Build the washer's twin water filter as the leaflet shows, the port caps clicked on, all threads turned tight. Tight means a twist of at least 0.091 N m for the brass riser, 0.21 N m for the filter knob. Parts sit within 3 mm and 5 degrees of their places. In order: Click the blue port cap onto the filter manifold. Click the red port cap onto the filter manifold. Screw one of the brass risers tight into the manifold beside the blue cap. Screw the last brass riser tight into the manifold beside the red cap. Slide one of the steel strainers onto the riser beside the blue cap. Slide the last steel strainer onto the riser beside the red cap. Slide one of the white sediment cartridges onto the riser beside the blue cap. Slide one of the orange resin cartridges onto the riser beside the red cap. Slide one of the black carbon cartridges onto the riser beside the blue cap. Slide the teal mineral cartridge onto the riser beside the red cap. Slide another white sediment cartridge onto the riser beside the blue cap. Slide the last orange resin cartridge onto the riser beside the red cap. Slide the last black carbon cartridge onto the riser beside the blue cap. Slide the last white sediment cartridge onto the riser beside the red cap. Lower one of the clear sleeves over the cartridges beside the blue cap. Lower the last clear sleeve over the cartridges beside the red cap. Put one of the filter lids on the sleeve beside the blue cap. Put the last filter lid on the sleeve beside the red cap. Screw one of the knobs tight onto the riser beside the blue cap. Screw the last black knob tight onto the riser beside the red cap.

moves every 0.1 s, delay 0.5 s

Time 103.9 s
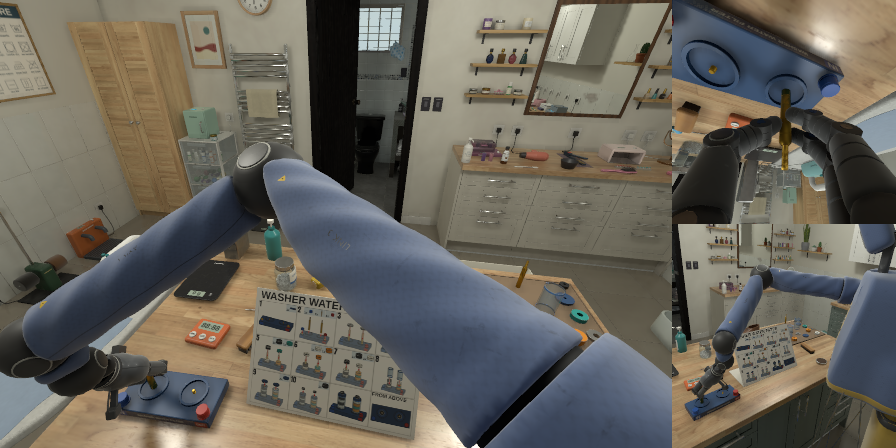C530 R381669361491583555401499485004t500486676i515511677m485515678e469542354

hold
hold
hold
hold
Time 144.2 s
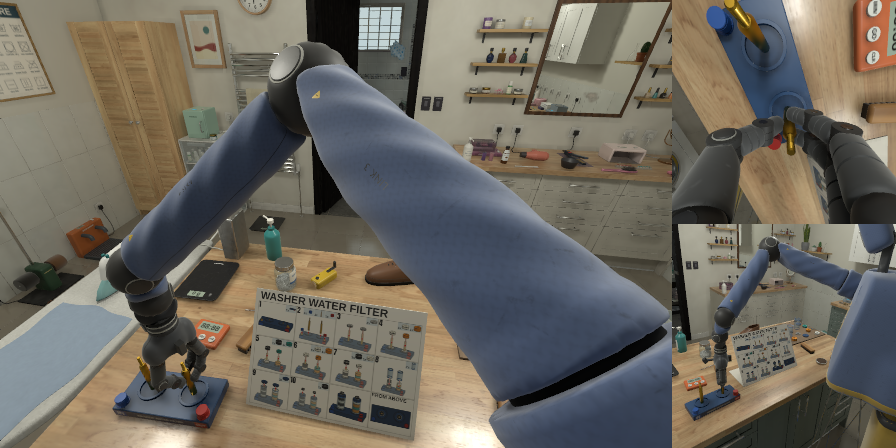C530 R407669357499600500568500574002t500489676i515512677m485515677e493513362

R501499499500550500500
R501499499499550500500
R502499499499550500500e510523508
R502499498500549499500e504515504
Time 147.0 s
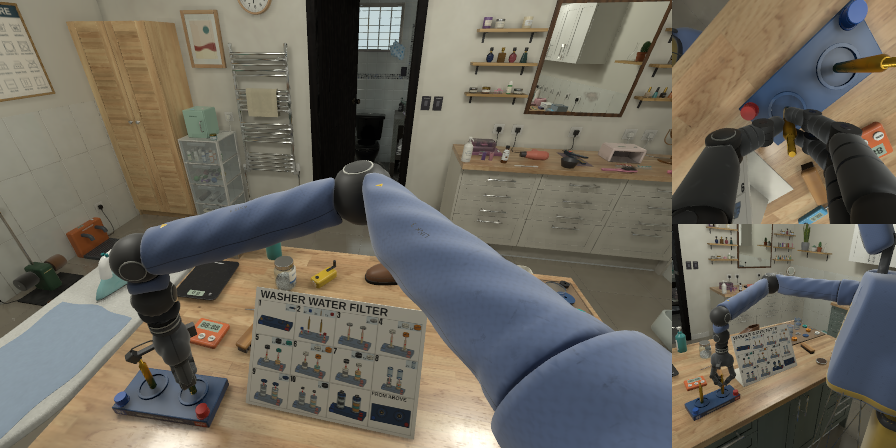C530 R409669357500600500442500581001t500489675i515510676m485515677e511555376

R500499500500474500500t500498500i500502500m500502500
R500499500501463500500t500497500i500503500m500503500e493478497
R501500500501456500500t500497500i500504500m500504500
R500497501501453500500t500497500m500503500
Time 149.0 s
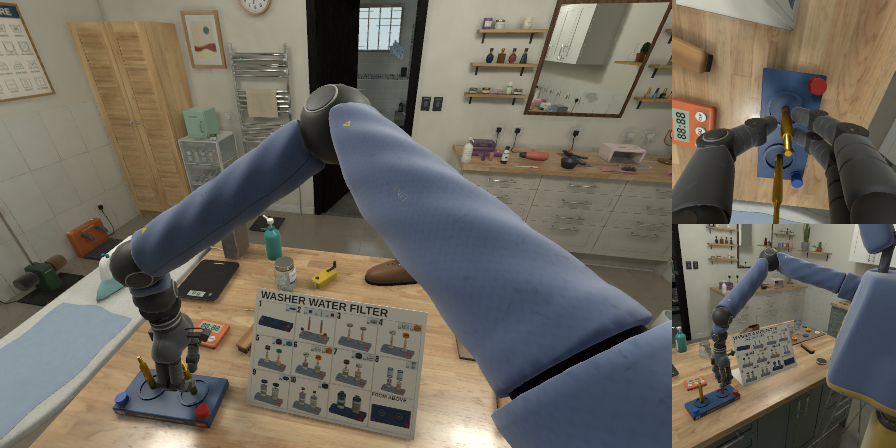C530 R408669360500600500513500401016t500480676i515518678m485519678e496518365

R499498498501454501500t500505500i500496500m500495500e493493493
R500498498501464500500m500495500e503506504
R500499498500479500500t500505500i500495500m500495500
Rt500505500i500500499m500495500
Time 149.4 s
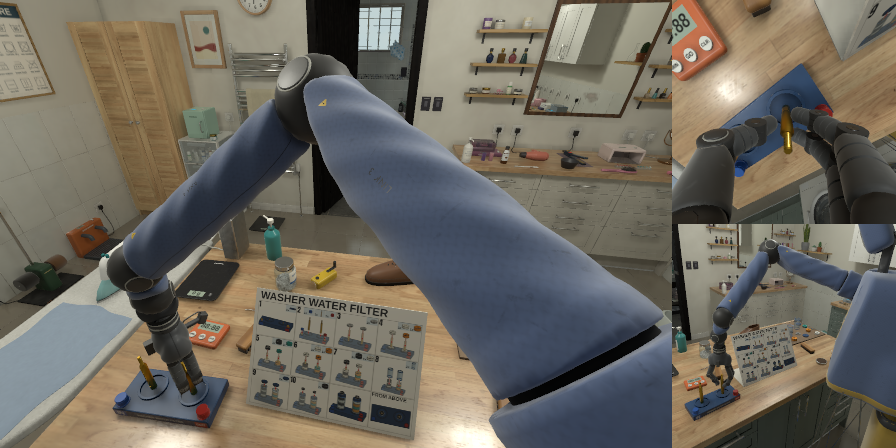C530 R407669359501600500580499440016t500480677i515518678m485519678e488509358

R499499499500499500500t500505500i500501500m500495500
Rt500502500m500495500
R500499499500509500500t500501499i500496499m500499499
R501499500500522500500t500504498i500493498m500498498
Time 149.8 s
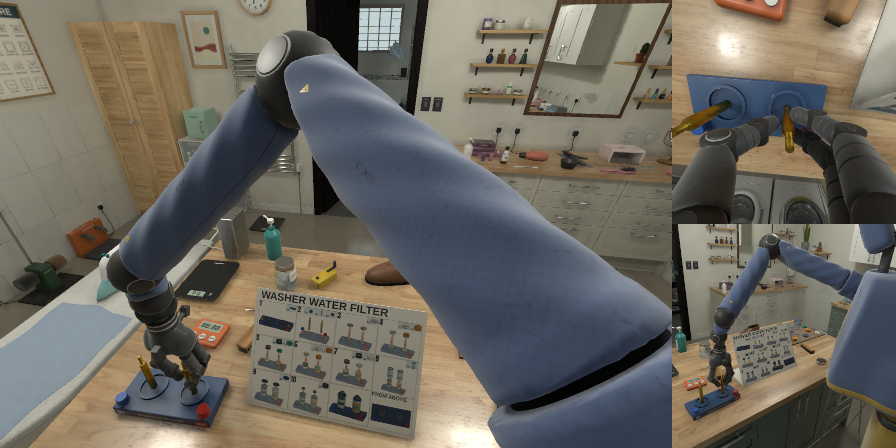C530 R407669358500600500600500499009t500484677i515517678m485514678e487507357

R501499500500535500500t500507497i500492497m500497498
R501499501500546500500t500507497
R501499501500551500500t500508497i500494498m500497499e516524516
R502499500500551500500
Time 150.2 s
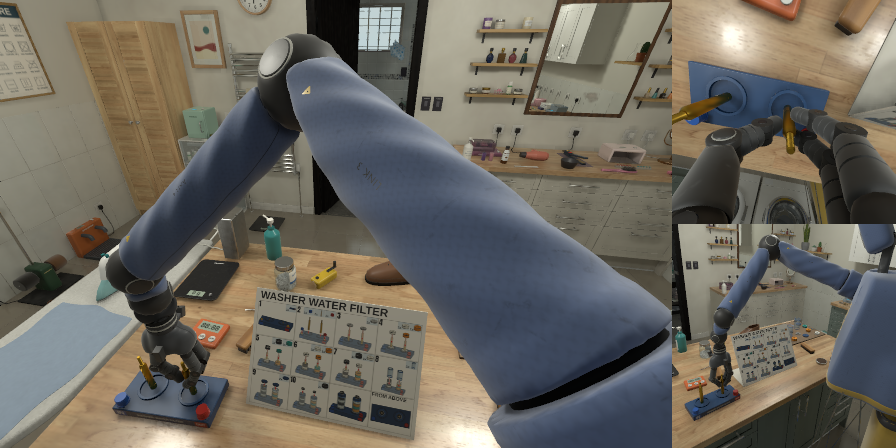C530 R407669358500600500600500500003t500487677i515518678m485510679e488507358

R502499499500551500500e513524513
R502499499499551500500t500507497m500499500
R503499498499550500500
R503499498500550499500e510523509
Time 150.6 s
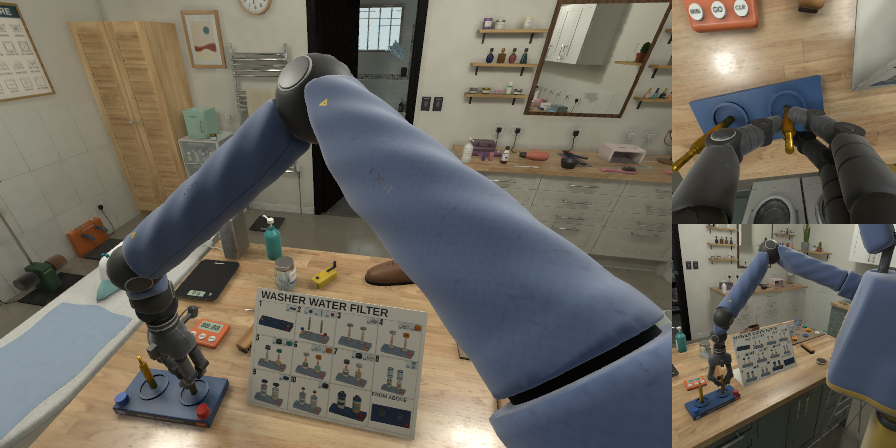C530 R407669359500600500583500445001t500488676i515515678m485508677e494516364

R503499497500550499500
R502499496500551499500m500497499e508524507
R502499496499550500500e510522507
R502499496499549500500e509521506
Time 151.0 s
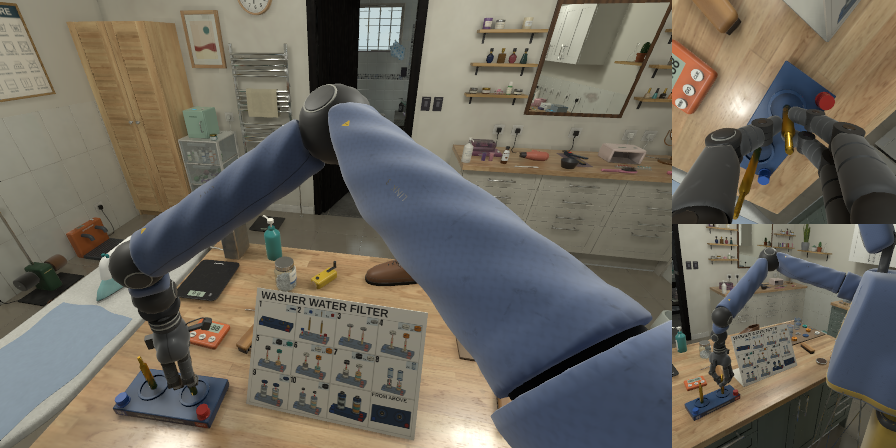C530 R408670360499600500520500402001t500488676i515514678m485507677e501527370

R502499495500549500500e507522505
R501499495500548499500e507523505
R500499495499548500500e506524504
R499499495500548500500e504520503
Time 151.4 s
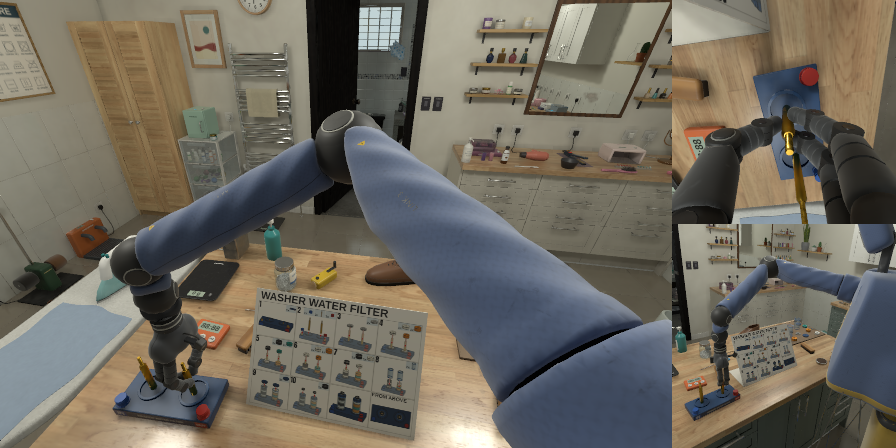C530 R409669360500600500446500416000t500487676i515514677m485507677e506535373

R499499494500548500500e502520502
R498500495499548500500e502520501
R498500495499548500500e501520501
R498500495500543500500e498507499
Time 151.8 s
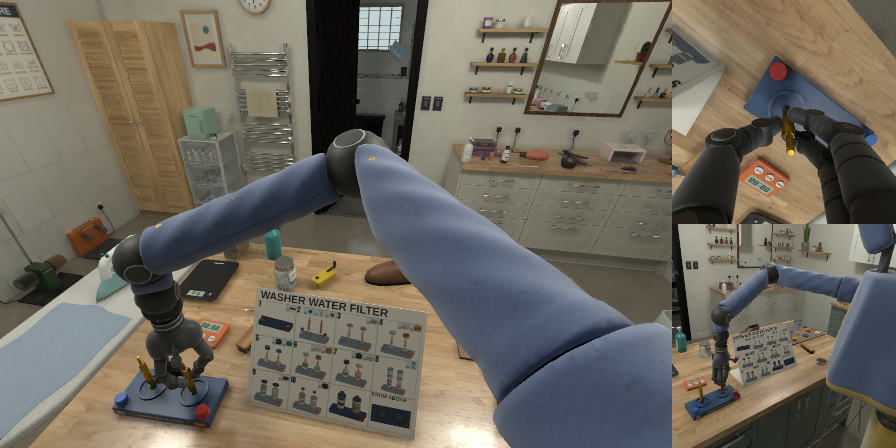C530 R409669359500600500403500475000t500488676i515514677m485508677e509545375

R498499496500536500500
R497498498500524500500e493481498
R498499498500510500500e494485498
hold
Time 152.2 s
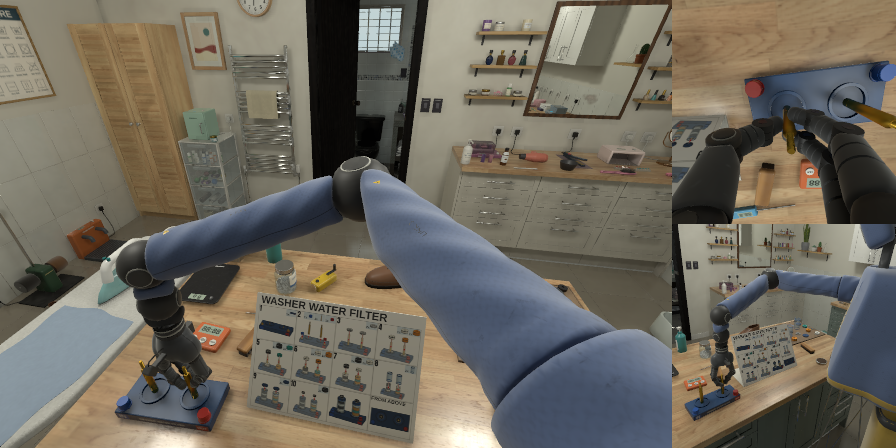C530 R409675358500600500412500547000t500488676i515514678m485508678e510558376

R498499499500500500500
hold
R499499498500499500500t500505498i500496499m500498499
R499499498500497500500t500498500i500501500m500504500
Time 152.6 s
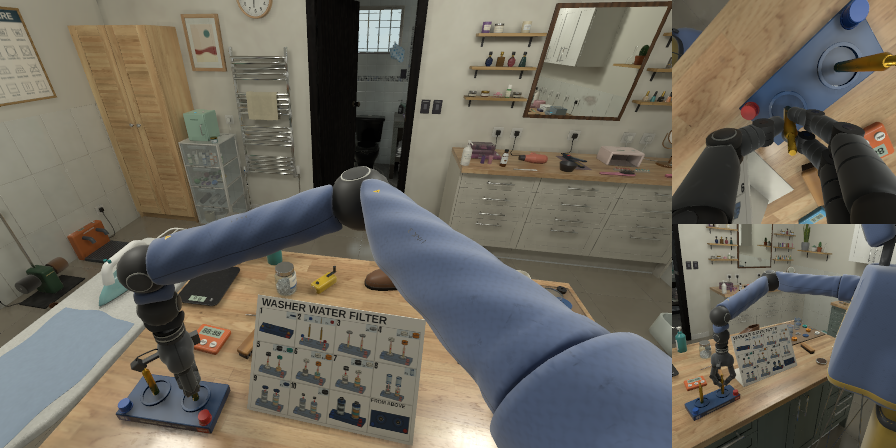C530 R409674357500600500442500582000t500489676i515513677m485508677e509553375

R498499499501493499500t500491501i500506501m500510501
R498499498502489498500t500489501i500507501m500512501
R498498498504483496500t500490501i500508501m500513501
R498498498506477495500t500495500i500504500m500510500e471463488
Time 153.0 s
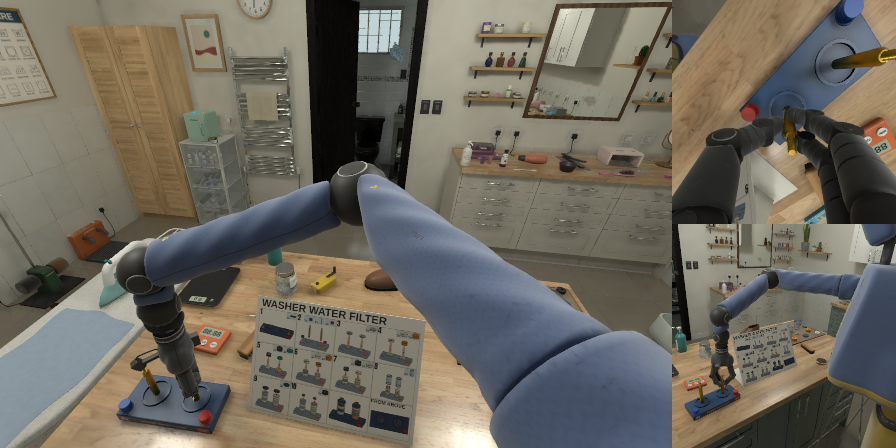C530 R409676357500600500443500582000t500489676i515513677m485508677e509555375

R499498498507474495500m500504500
R499498498508473495500m500499500
R500500498508474496500i500499500m500498500
R500498499508474497500m500498500e485484491
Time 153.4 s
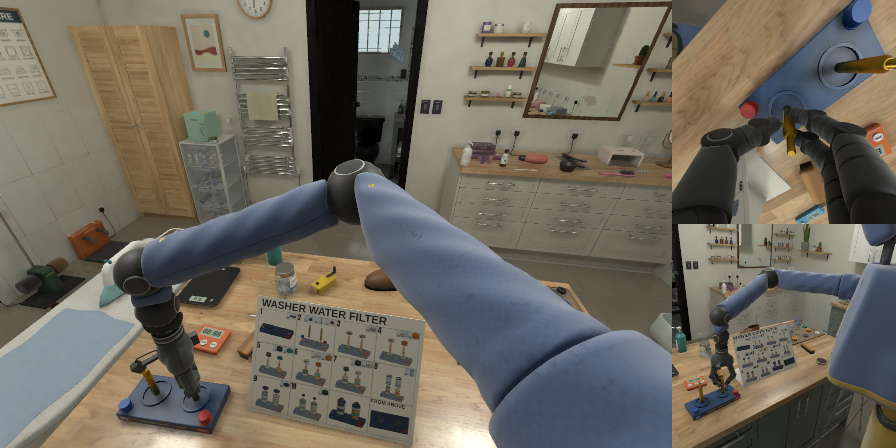C530 R409676357502600502433500574015t500480677i515519678m485517678e505553374

R501499499508474497500e492490495
R501499498509473498500
R501499498509474499500
R501499498509474500500
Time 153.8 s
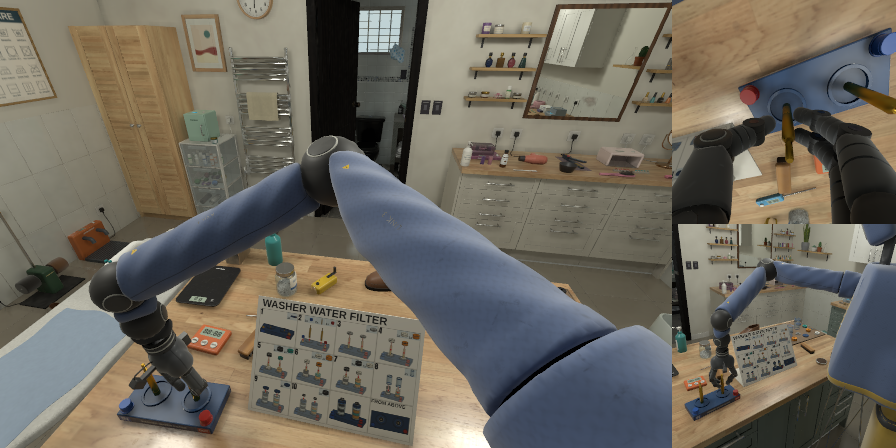C530 R409676357506599514409499542022t500477676i515521678m485522678e495540369

R501499498509474501500
R501499499508474502500
R502499499508473503500e518492507
R502499499508473504500
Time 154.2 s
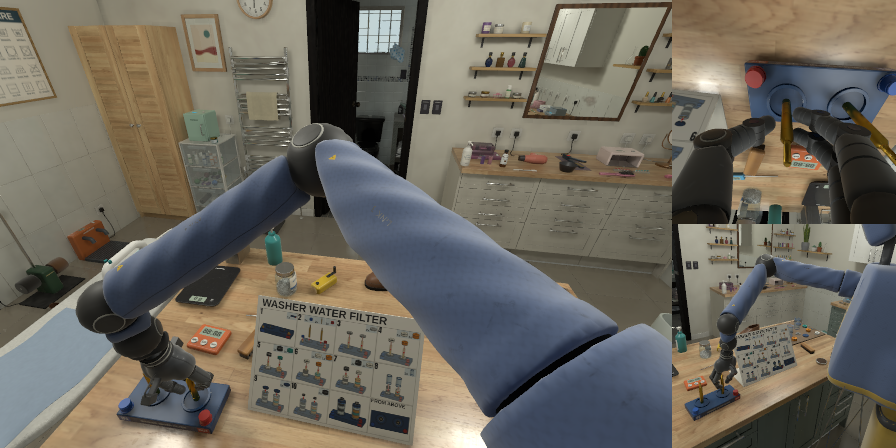C530 R409676358499595530400500498021t500477676i515521678m485521678e492535367

R502499500507474505500e530495512
R502499500507474506500
R502499500506476506500t500505500i500495500m500495500e544507516
R502500500504481505500e548520518
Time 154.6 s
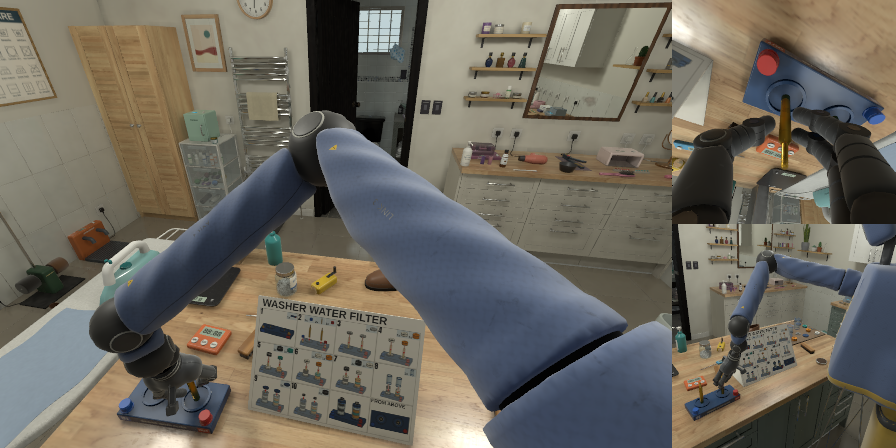C530 R409676358485591538407500463021t500477676i515521678m485521678e496530369

R501499500502487504500t500505500i500495500m500495500e541522515
Rt500505500i500495500m500495500
Rt500505500i500495500m500495500
Rt500505500i500495500m500500499
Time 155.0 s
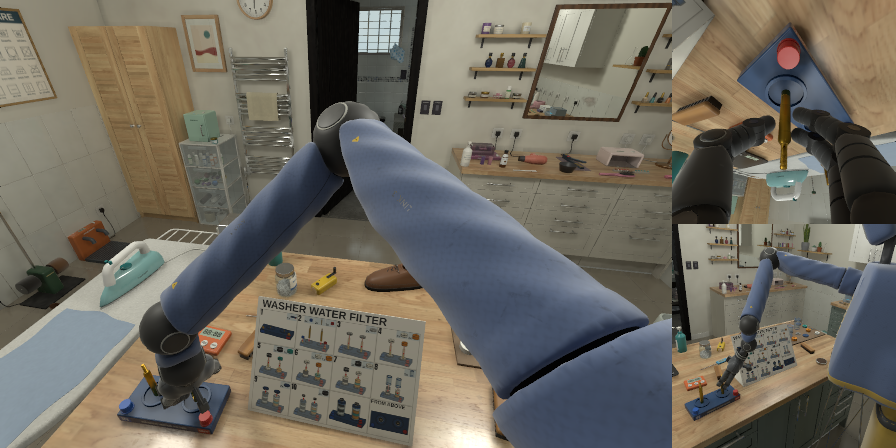C530 R409677358464585538429501429020t500477676i515520678m485521678e510530374

Rt500504498i500497498m500496498
Rt500514493i500490495m500489495
R499499499500503500500t500524488i500483492m500481493
R499499498500507500500t500526486i500481491m500480491
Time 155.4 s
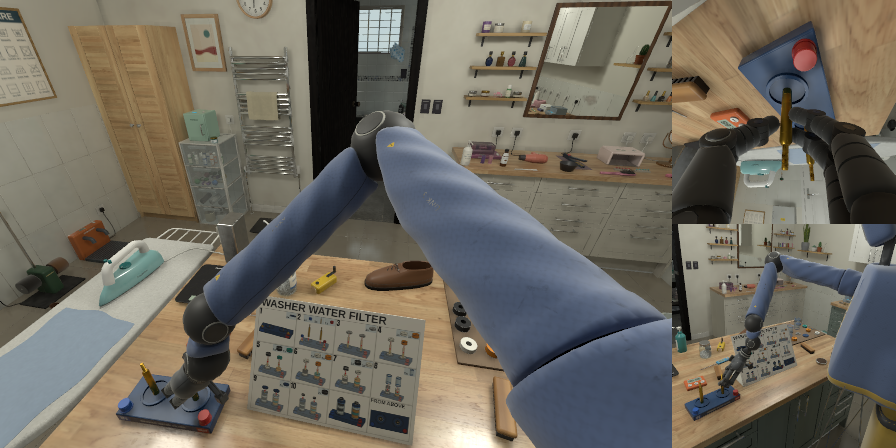C530 R409676358455583533441500419008t500484677i515514678m485515678e518534377

R498499497500513500500
R498499497500518500500
R497499496501521500500e463506489
R497499496501522499500e458506486
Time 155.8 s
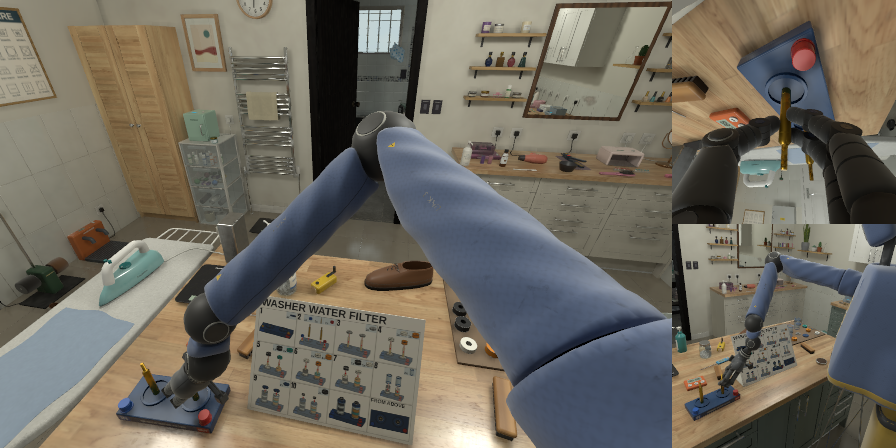C530 R409676358455583534440500420005t500485676i515512678m485514678e518534377

R497499496501522499500e460508486
R498499496501522500500e461509485
R497499496501523500500e461507483
R497499497501523499500e458501479
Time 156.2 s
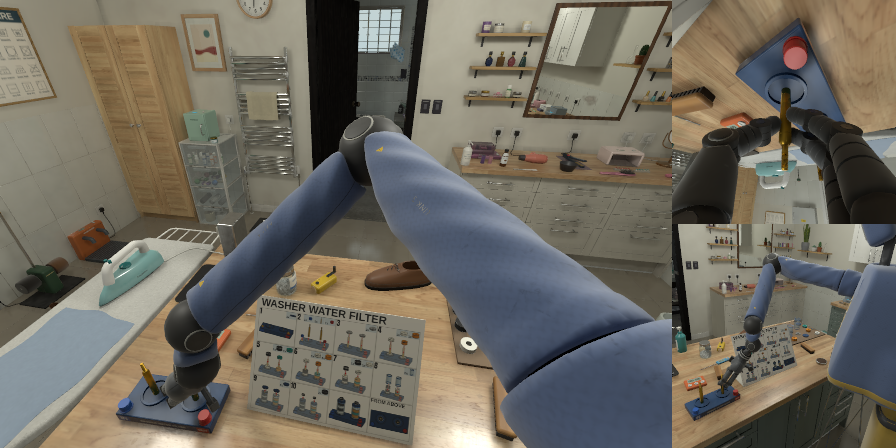C530 R409676358462583542425499434004t500486676i515512677m485513677e508536374

R497499497501522499500
R497499498501522499500e465502480
R498499498501521500500e468498480
R498499499501517500500i500483493m500479491e473496482
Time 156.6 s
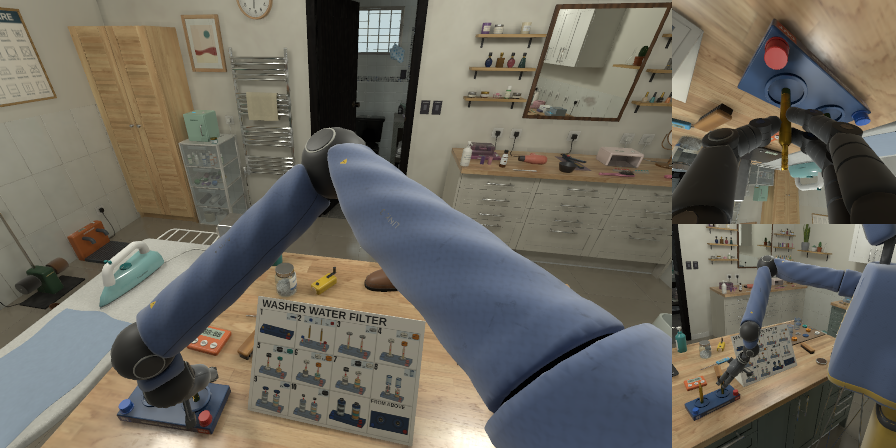C530 R409676357480583552406499465004t500486676i515511677m485513677e492539368

R499499499501511499500e481495487
hold
hold
hold
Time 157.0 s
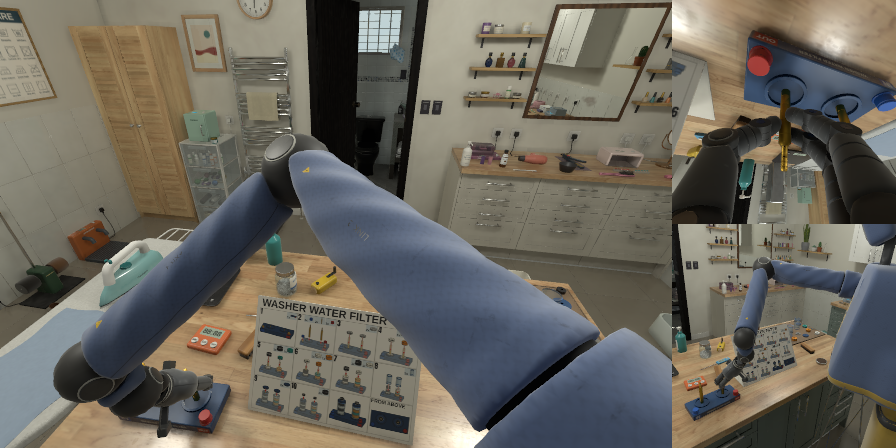C530 R409676357496583556400500493004t500486676i515510677m485514678e478538360

hold
hold
hold
hold
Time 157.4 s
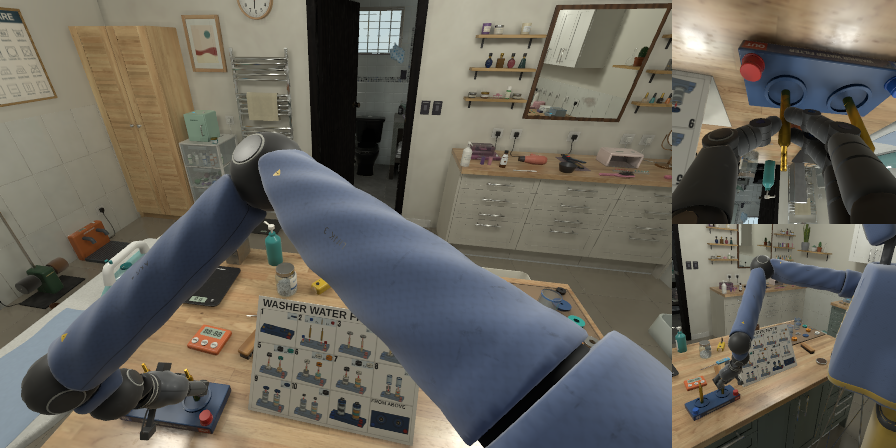C530 R409677357503583556400500506004t500486676i515509677m485515678e473537356

Ri500485493m500478490
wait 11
R501499500500499500500t500513494i500493497m500488496
R501499500500497500500t500499500i500499500m500499500
R501499500501492500500t500498500i500502500m500501500
R502499501501487500500t500498500i500503500m500503500
R502499501500482500500t500497500i500505500m500504500
R502498500500478500500t500495500i500509501m500505500
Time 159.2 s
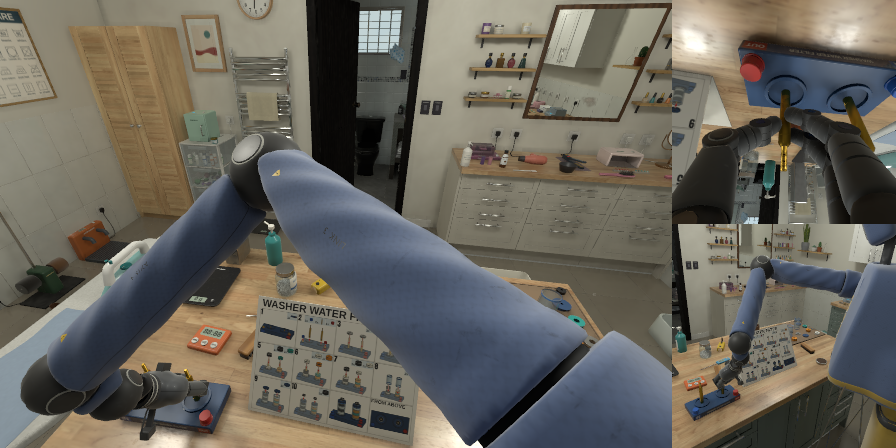C530 R409677357503583556400500505004t500486676i515509677m485515678e474537357

R503498500500475500500t500494500m500503500e541503524
R503499501500475500500t500497500i500506501e550509528
R503499502500475501500
R502498501500475501500
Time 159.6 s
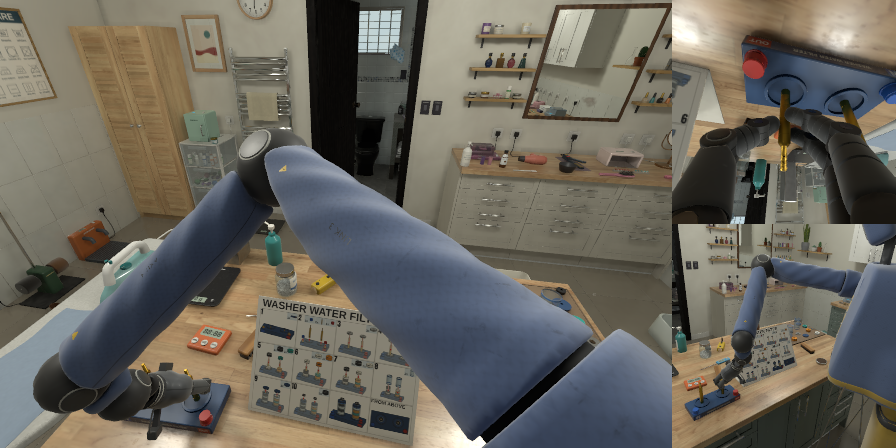C530 R409677357494583556400500490009t500483676i515511677m485517678e479535360

R502498500500475500500
R501499501500476500500t500504500i500496500m500495500e548495516
R501498501499479501500i500495500m500494500
R500498500499484501500t500504500i500495500m500494500
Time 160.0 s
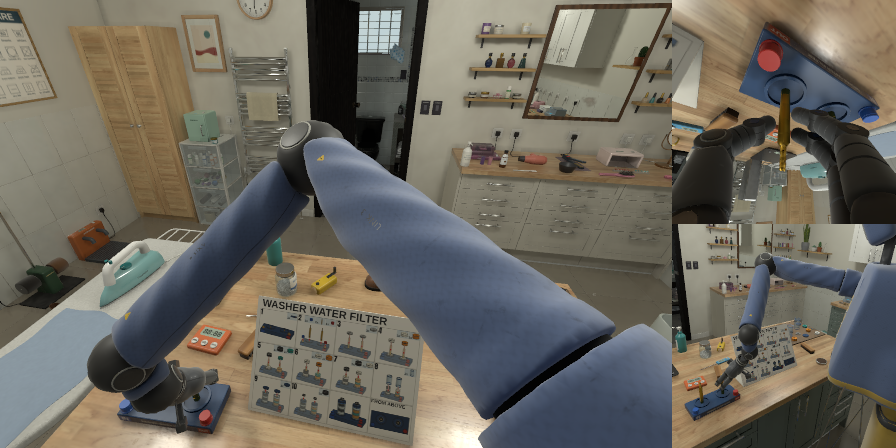C530 R409677358473583549413500451020t500477676i515520678m485521678e496535369

R499499499500491501500t500504500i500495500m500494500
R499499499t500504500i500495500m500494500
Rt500499500i500495500m500494499
Rt500501500i500499500m500498499
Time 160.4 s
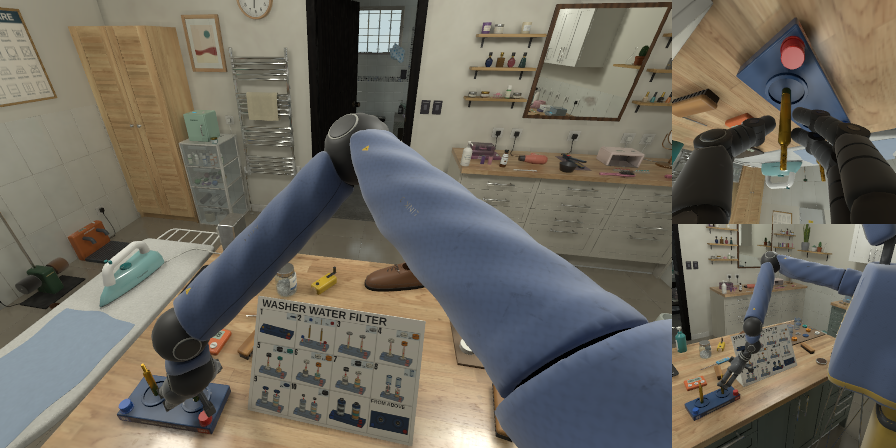C530 R409677358459583539432501426017t500479676i515519678m485519678e514533376

Rt500511496i500493497m500491496
R500499499500501500500t500521491i500486493m500485493
R499499498500505500500t500526486i500480490m500479489e492500498
R499499497500510500500t500524487e484501495
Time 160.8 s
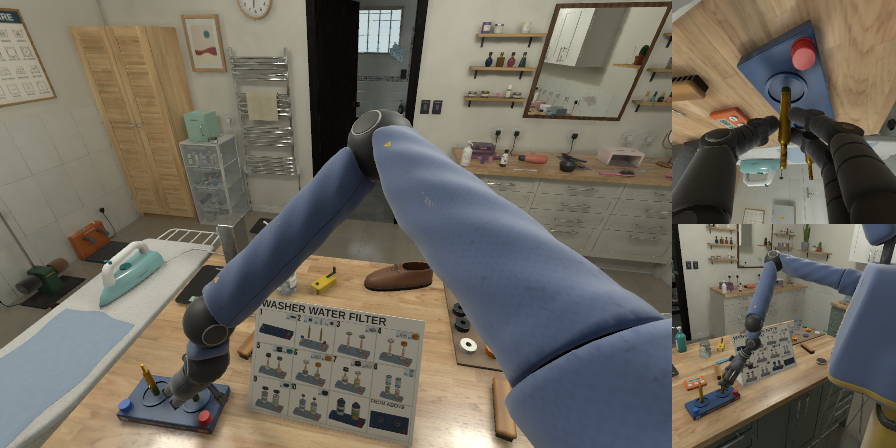C530 R409676358454582534441500419008t500483677i515513679m485513679e518533377

R498499497500516500500t500525487i500480491m500478490
R498499496500520499500
R498499496500522499500m500479490e462507488
R498499496501522500500e459507486
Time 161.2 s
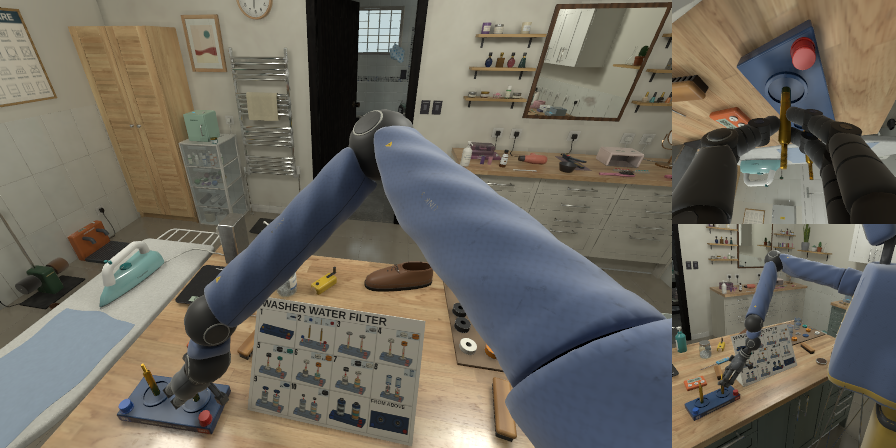C530 R409677358455582534440500420004t500485676i515512678m485512678e516533376

R498499496501522500500e460508485
R498499496501523500500e461510484
R498499496501523499500e462511483
R498499496501523499500e464511483
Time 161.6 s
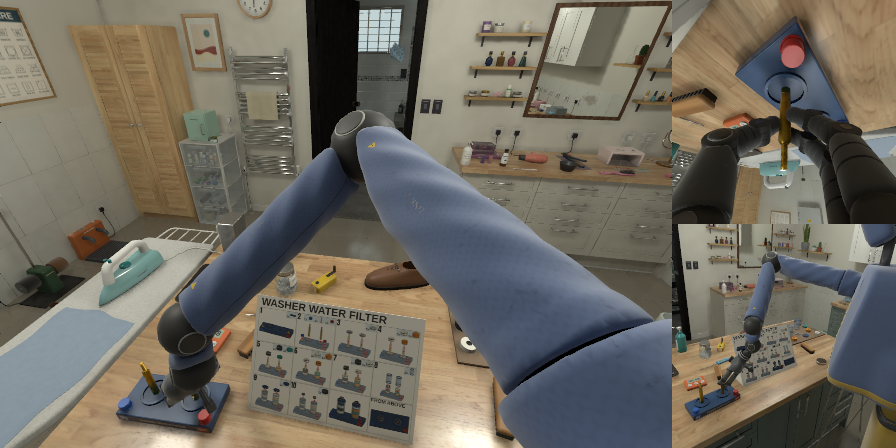C530 R409675358464583543422499437003t500485676i515511677m485510678e504534372

R498499497501523499500e467511483
R498499497501522499500e465502479
R498499498502518500500e467492478
R499499499502514500500i500483492m500477489
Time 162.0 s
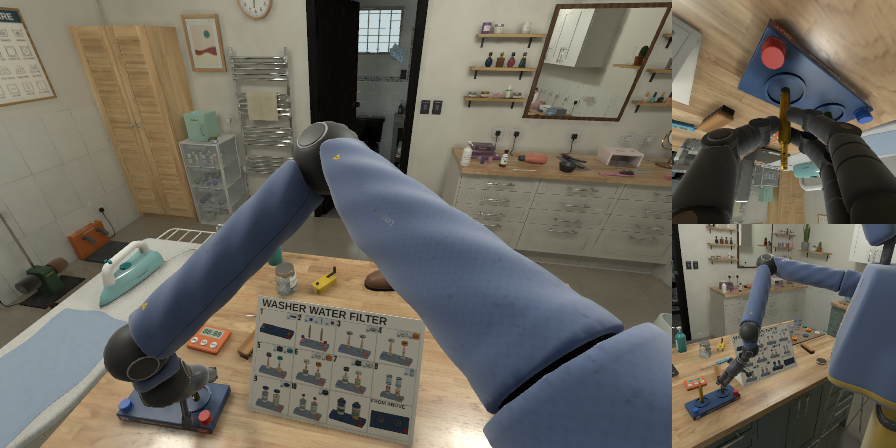C530 R409676357480583552406499465004t500485676i515511677m485511678e489538366

R500499499501508499500
hold
hold
hold
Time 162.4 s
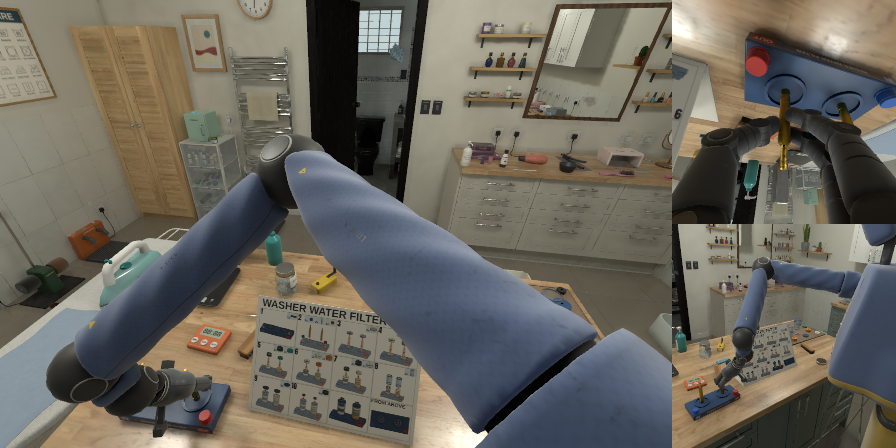C530 R409675357498583556400500496004t500485676i515510677m485513678e476537358

hold
hold
hold
hold
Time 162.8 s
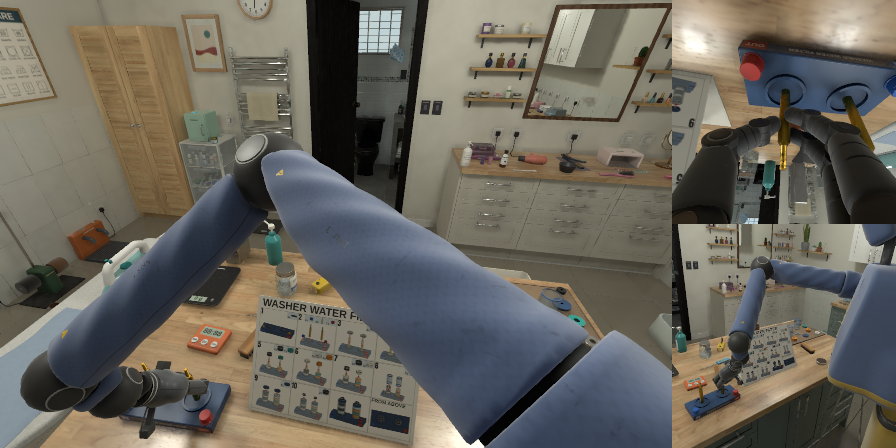C530 R409676357503583556400500506004t500485676i515509677m485513679e474538357

hold
hold
hold
hold
hold
Ri500485493m500476489
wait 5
R501499500501499500500t500513494i500492497m500487495
R501499500501497500500t500499500i500499500m500499500e501497501
R502499500501493500500t500499500i500502500m500501500e505495503
R502500500501488500500t500498500i500503500m500502500
R502499500500482500500t500497500i500504500m500503500
R502498500500477500500t500494500i500508500m500507499
R503498500500475500500t500494500i500508500m500506499e543505525
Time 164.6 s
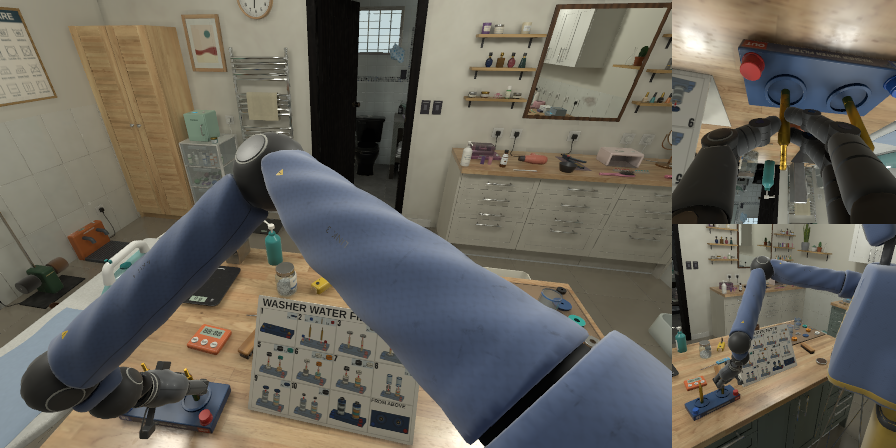C530 R409676357502583556400500504004t500484676i515510677m485513679e474537357

R503498501500475501500t500498500m500504499e551511529
R503499502500475501500i500503501m500501500
R502499501500475500500
R501499500500475500500
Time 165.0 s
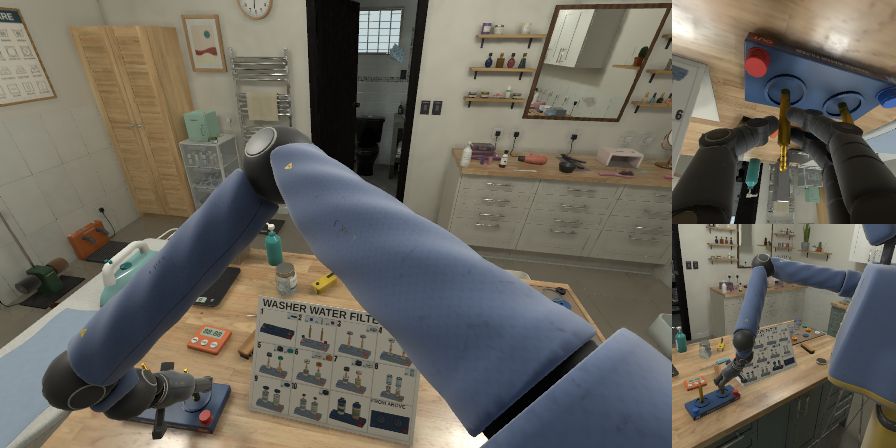C530 R409676357490583555402500482011t500481676i515513677m485517679e482534362

R501498501500476501500t500504500i500496500m500495500
R501498501499479501500i500495500m500494500e542497512
R500498501499484501500t500504500i500495500m500494500
R499498500499491501500t500504500i500495500m500494500
